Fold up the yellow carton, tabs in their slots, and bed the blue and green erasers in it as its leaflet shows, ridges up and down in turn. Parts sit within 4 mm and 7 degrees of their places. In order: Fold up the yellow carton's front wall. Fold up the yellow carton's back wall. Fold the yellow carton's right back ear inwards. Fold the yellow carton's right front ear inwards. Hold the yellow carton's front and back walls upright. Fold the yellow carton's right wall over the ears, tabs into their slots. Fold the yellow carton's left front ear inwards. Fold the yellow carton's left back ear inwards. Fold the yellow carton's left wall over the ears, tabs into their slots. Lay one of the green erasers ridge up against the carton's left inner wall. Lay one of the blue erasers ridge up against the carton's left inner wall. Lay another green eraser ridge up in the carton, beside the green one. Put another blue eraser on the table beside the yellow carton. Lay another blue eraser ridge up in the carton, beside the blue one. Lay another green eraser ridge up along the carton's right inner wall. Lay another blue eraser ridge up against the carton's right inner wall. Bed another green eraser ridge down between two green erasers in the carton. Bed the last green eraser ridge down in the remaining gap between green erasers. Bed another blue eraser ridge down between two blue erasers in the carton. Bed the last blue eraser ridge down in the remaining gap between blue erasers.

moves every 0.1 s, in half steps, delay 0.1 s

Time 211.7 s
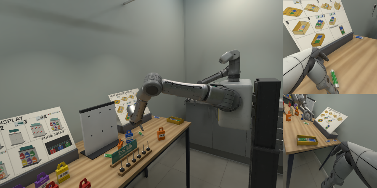C510 R627607650485598486401486507061t510498634i516604635m507547580r489543571e727520620 L486624544537591520551498414068t509507634i516391635m507453580r489456571e516526451

hold
hold
hold
L500500498
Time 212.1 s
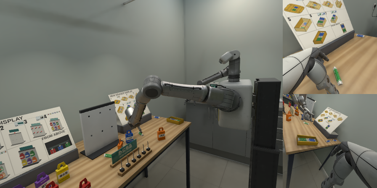C510 R627607650484598486401485507061t510498634i516604635m507547580r489543571e727520620 L486624543537591520551498414068t509507634i516391635m507453580r489456571e516526451

hold
L502500498
hold
hold
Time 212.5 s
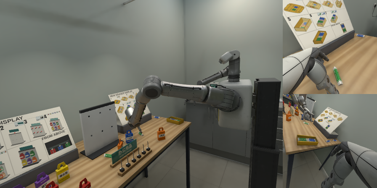C510 R627607650485598486401485507061t510498634i516604635m507547580r489543571e727520620 L486625544537591520551498414068t509507634i516391635m507453580r489456571e516526451

hold
L510496502499498518500
L521492505500496538500
L531492507506496554500
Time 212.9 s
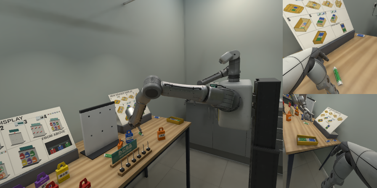C510 R627607650485598486401485507061t510498634i516604635m507547580r489543571e727520620 L487624544529594519552501415068t509507634i516391635m507453580r489456571e515528446

L532494503512494561500
L527496506504492561500e493582454
L528496513487492557500e495520530
L530496525465494541500
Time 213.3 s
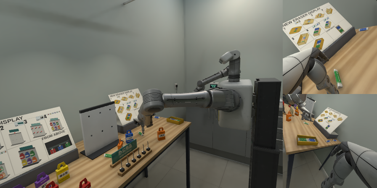C510 R627606650485598486401485507061t510498634i516604635m507547580r489543571e727519620 L491623546488597521550524417068t509507634i516391635m507453580r489456571e514542436

L530502525447494528500
L525504520445492526500
L522510512455494527500
L515508505473496518500e517472582
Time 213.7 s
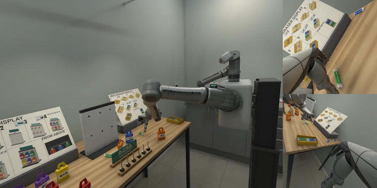C510 R627607650485598486401485507061t510498634i516604635m507547580r489543571e726519620 L495624549467594488551507414068t509507634i516391635m507453580r489456571e516530461

hold
hold
hold
L493516493t500498500i500502500
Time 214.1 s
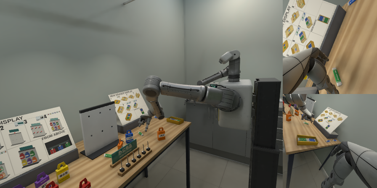C510 R627607650485598486401485507061t510498634i516604635m507547580r489543571e727519620 L496625549463591480552503414068t509507634i516391635m507453580r489456571e517527465

L485534490500502500500t501495500i500506500
L484540489t501492500i500509500
L485534490t501491500i500510500
L489526490t502490500i500510500
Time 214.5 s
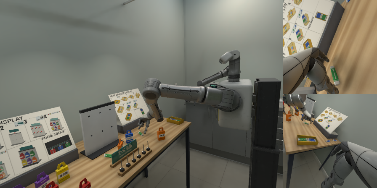C510 R627607650485598486401485507061t510498634i516604635m507547580r489543571e727519620 L494631548463591480551502414057t510500634i516400635m507453580r489456571e515533464

L491520492t502490500i500510500
L495512495t502490500i500505500
Lt501496500i500505500
Lt500497500r500500499
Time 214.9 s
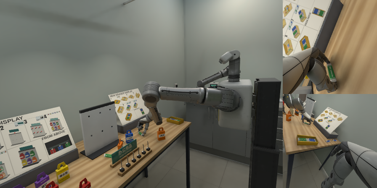C510 R627607650485598486401485507061t510498634i516604635m507547580r489543571e727519620 L492635547463591480551502414044t512491634i516409635m507453580r489456571e515536464

Lt500493500i501508500m500500497r500500497
Lt500489500i501512500
Lt500489500m500500496r500500497
Lt500488499i501512499m500500497r500500497
Lt500488499i501511499m500500497r500500497
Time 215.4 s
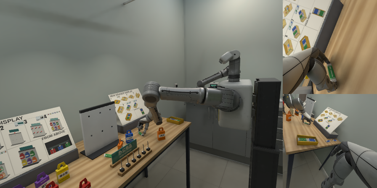C510 R627607650485598486401485507061t510498634i516604635m507547580r489543571e727520620 L492635547463591481551503414042t512490634i516411636m507453576r489456568e515536464

Lt500488499m500500497r500500497
L502496498t500488499m500500497r500499497
L512472502500500498500t500489499m500500497r500499497e505476507
L522444512503498496500t500489499m500500497r500499497e509454508
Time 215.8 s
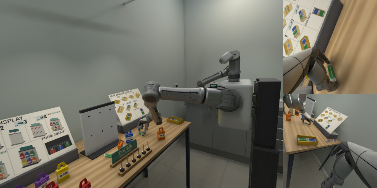C510 R627607650485598486401485507061t510498634i516604635m507547580r489543571e727520620 L492635547463591480551502414041t512489634i516411635m507453572r489456564e515534464

L547422526508496489500t500489500m500500497e513444510
L571418540513494480500t500489500m500499498r500499498e513448508
L589436553519494473500t500489500m500499498e511468518
L599462563521492469500t500489499m500499499r500499499e508492528
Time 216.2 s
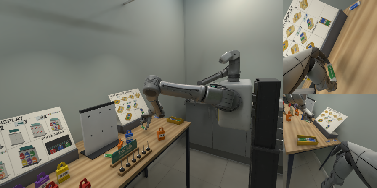C510 R627607650485598486401485507061t510498634i516604635m507547580r489543571e727519620 L503620555472595486554504416041t512489634i516411635m507452569r489454561e517524465

L607482566522492467500t500489499m500499499e504512535
L609494566522492467500t500489499e504526541
L609498566522492467500t500489499e502538541
L609500566523492467500t500489499e502548541
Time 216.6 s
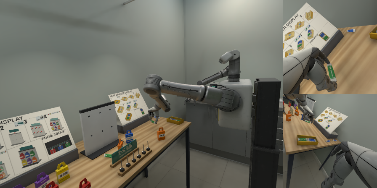C510 R627607650485598486401485507061t510498634i516604635m507547580r489543571e726519620 L526617570495600500559503420042t512489634i516411635m507451568r489454560e518528473

L609498564523492467500t499489499e505554545
L607500564523492467500t499489499e505560543
L607500566523492467500t499489500e509568546
L607502564523492467500t499489500e514580549
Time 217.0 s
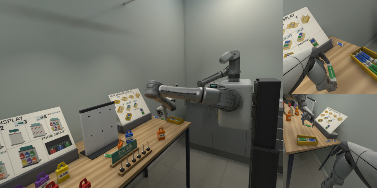C510 R627607650485598486401485507061t510498634i516604635m507547580r489543571e727520620 L549617585517597517565502424042t512489634i516411635m507451568r489454560e519540482

L606504562523492467500t499489499e515588547
L602510559521492469500t499489499e523594548
L589520553521492473500t499489499e527596545
L572522542518494479500t499489499
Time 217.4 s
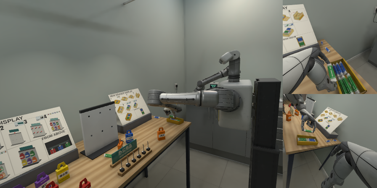C510 R627607650485598486401485507061t510498634i516604635m507547580r489543571e726519620 L571618599536588532569498428042t512489634i516411635m507451568r489454560e523557492

L543516523510496485500t499489499
Lt499489499
L501500496t499489499
L499500496502500500500t499489499
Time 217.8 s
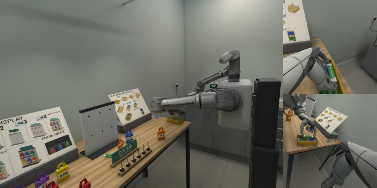C510 R627607650485598486401485507061t510498634i516604635m507547580r489543571e727519620 L579621604542582538571496429042t512489634i516411635m507451568r489454560e525564494

Lt499489499
Lt499489500
L501502496t499489500
L501520496t499489499
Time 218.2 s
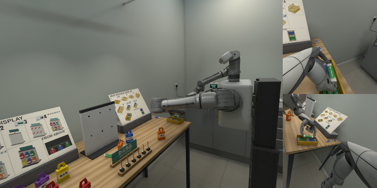C510 R627607650485598486401485507061t510498634i516604635m507547580r489543571e727519620 L579621604542582539571497429042t512490634i516411635m507451568r489454560e525565494

L498540498t499489499
L498544500t499489499
L498536500t499489499e508528501
L500522498t499489499e506514503
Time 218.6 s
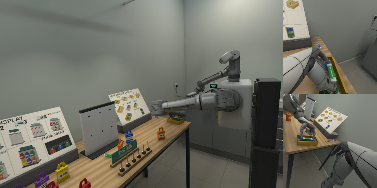C510 R627607650485598486401485507061t510498634i516604635m507547580r489543571e727519620 L578628605542582539571497429042t512489634i516411635m507451568r489454560e527571494

L501512496t499489499
L503506496t499489499
L501506496t499489500
Lt499489500
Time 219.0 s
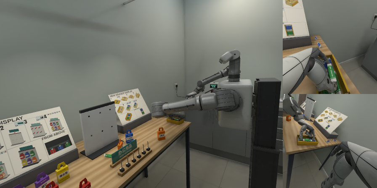C510 R627607650485598486401485507061t510498634i516604635m507547580r489543571e726519620 L578630605542582539571498429042t512490634i516411635m507451568r489454560e527572494

Lt499489499
Lt499491500i501508500
Lt499497500i500503500
Lt500501500i500499500
L503504496
Li500499500
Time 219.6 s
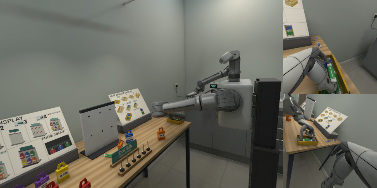C510 R627607650485598486401485507061t510498634i516604635m507547580r489543571e726519620 L578631605541583539571498429045t512492634i516409635m507451568r489454560e527572494

Lt500501500
Lt500503500i500498500
Lt499504500i500496500
hold
Lt500501500i500498500
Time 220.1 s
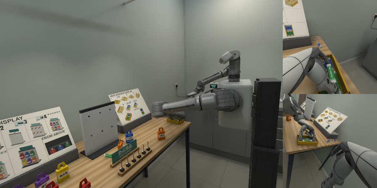C510 R627607650485598486401485507061t510498634i516604635m507547580r489543571e726519620 L578631605541582539571498429050t511495634i516406635m507451568r489454560e527572494

Lt500499500
L501496496t500498500
L501484496
L501450496
L501422496i500498500m500501504r500501503e489438504
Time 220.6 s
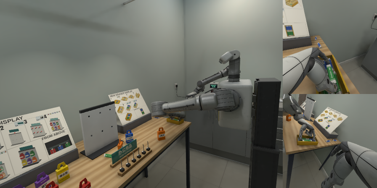C510 R627607650485598486401485507061t510498634i516604635m507547580r489543571e727519620 L578627604542582539571497429049t511494634i516405635m507451568r489454560e526569494

L502438498t500501500m500502507r500502506
L502472498m500502508r500503507
Lm500500507r500501506
Lm500500505r500500505
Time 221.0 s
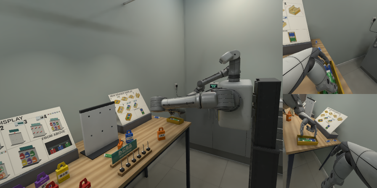C510 R627607650485598486401485507061t510498634i516604635m507547580r489543571e727519620 L579619605542582539571497429050t511494634i516403635m507453576r489457568e525562494

hold
Lm500500502r500500502
L501498496
hold
L501498496
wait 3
